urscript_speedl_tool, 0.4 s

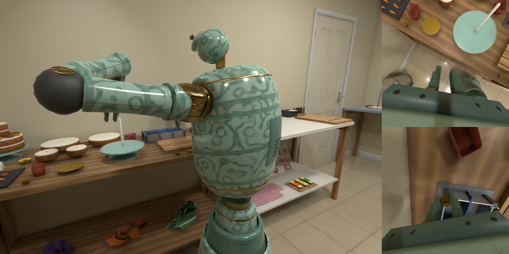R -111 301 1402, -1 100 0, 74 1 -67, 22. L -322 114 696, -33 92 23, 75 10 65, 22. Base. Camera 1222, -1 22 97, 100 3 0

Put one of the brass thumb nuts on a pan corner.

speedl(in_tool([0.000, 0.001, 0.001, 0.01, 0.00, 0.86]), a=5) # right
rq_move(254) # right
speedl(in_tool([0.000, 0.000, 0.000, 0.00, 0.00, 0.00]), a=5) # left
rq_move(205) # left
set_base([0.000, 0.000, 0.000])
